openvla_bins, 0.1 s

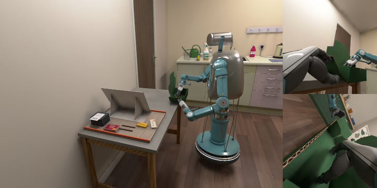R 418 19 1953, -24 86 46, -42 33 -85, 91, tips 14 -7 124, 20 98 125, 4 100 125. L 411 82 1681, 24 -17 96, 73 68 -6, 54, tips 15 -12 124, 21 -80 125, 4 -81 125. Base. Camera 771, -6 -93 -37

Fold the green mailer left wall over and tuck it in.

128 128 128 128 128 128 238 128 128 128 128 128 128 128 128 128 128 118 133 128 127 142 144 128 128 128 128 128 128 128 128 128 128 128 128
